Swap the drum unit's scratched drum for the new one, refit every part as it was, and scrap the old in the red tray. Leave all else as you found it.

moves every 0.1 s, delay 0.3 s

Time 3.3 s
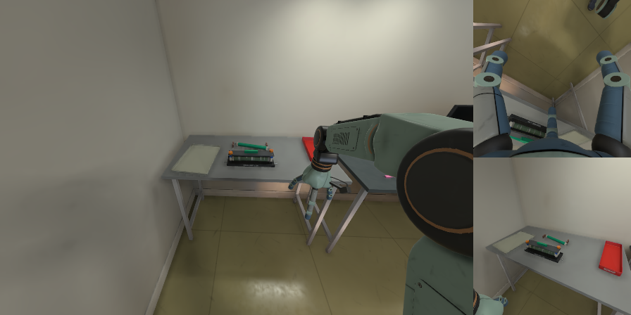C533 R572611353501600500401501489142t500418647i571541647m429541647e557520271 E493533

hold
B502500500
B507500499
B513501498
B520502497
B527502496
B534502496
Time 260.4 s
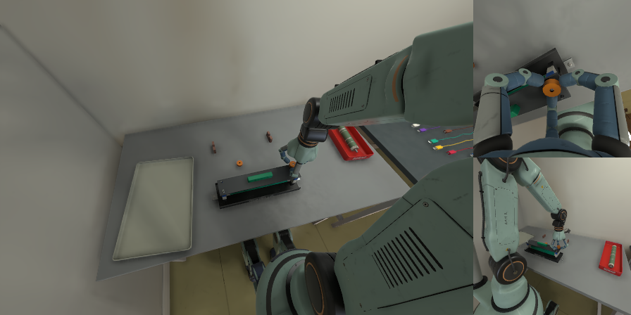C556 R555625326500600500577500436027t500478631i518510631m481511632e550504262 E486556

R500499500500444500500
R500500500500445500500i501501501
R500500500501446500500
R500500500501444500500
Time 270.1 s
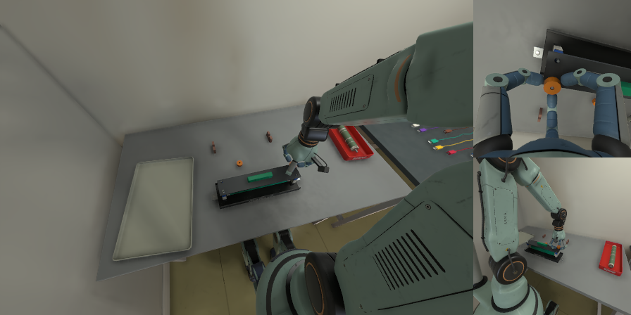C556 R555624326500600500400500497031t500476633i520512633m480512632e550503261 E486556

R500500500501445500500
R500500500500448499500
R500500500500468499500
R500500500500488500500
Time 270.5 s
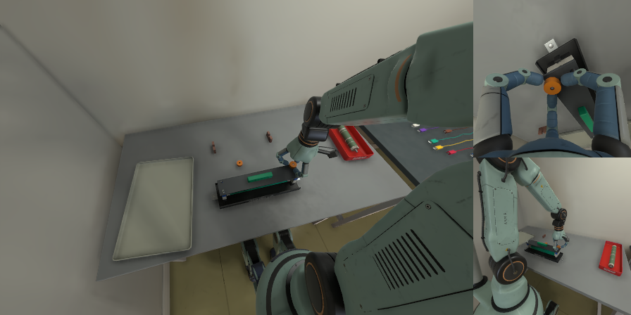C556 R555624326499600500435500424031t500476633i520512633m480512632e550503261 E486556

hold
hold
hold
hold
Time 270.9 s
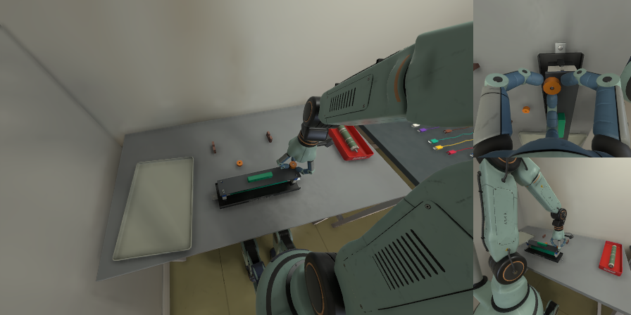C556 R555624326500600500469500405031t500476633i520512633m480512632e550503261 E486556

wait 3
R500501500t500506500i496497500m504498500
R500502500500501500500
R500501500500503500500i496497500m504498500
R500500500500504500500t500499500i499500500m501500500
R500500500500510500500t500505496i491495494m509494494
R500501500500520500500t500512491i483490486m517489486
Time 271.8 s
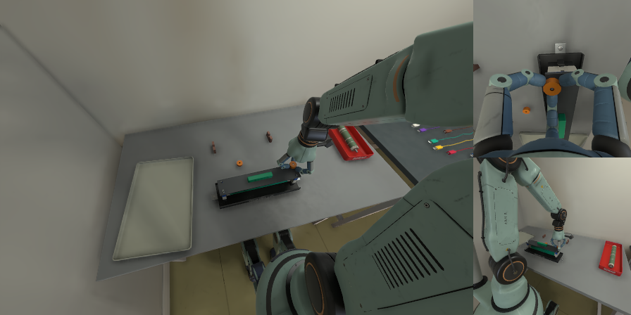C556 R555625326500600500467500405024t500481633i517510633m482511633e550504261 E486556

R501500500500534500500t500516489i479488482m521487482
R501499500500546500500t500514491i481490485m519489485
R501499500500553500500
R501499499500554500500
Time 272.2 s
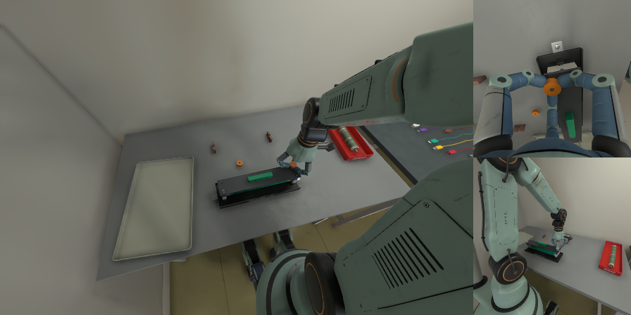C556 R555625326500600500446500416020t500482631i516508631m484509631e550504262 E486556

R500499499500553501500t500512492i482490487m517490487
R500499499499554501500t500511493i483491488m516490488
R500499500499554500500i484491488
R500499500500554500500t500510494i485491489m515491489
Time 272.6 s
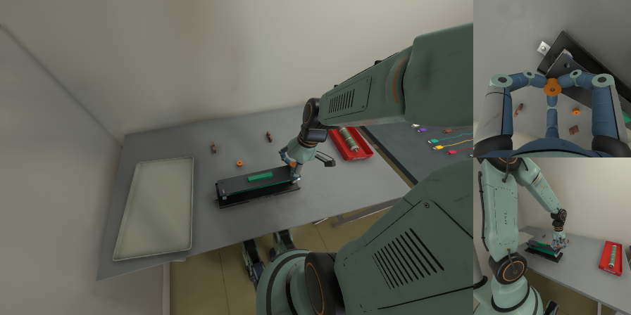C556 R555625326500600500403500477019t500483631i516509631m485509631e550504261 E486556

R500499500500554500500i485492489
R500499500500553501500m514492490
R500499500500554501500t500509494i485492490
R500499500500553500500i486492490
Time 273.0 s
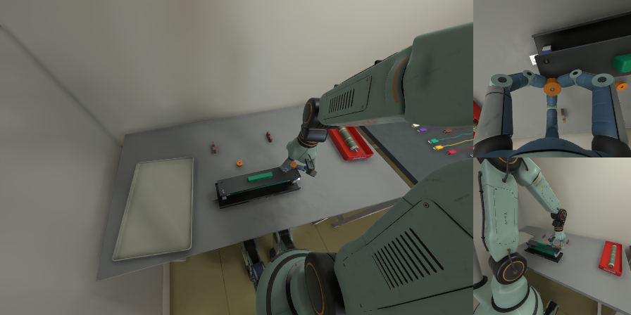C556 R555625326500600500417500556020t500483631i516508631m484509631e550504262 E486556

R500500500499554500500m513492491
R500500500499554500500i486493490
R500499500500554500500
R500499500500554500500
